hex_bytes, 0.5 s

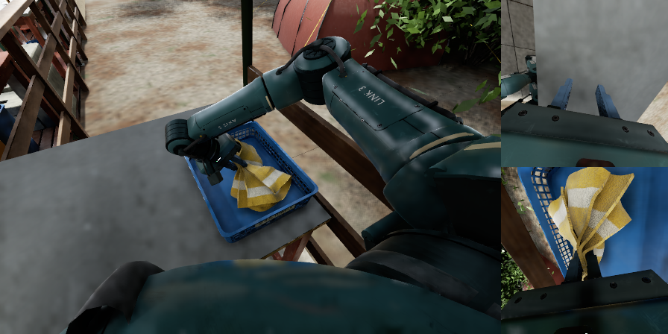R -28 439 401, 57 76 31, -66 65 -37, 10. L -514 288 41, -7 98 16, -46 -18 87, 44. Base. Head -28 48. Camera 1302, 0 74 67, 100 0 0

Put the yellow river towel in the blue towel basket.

7AD87E7DC7C67FF80EF40800800800800800800993800800800800800
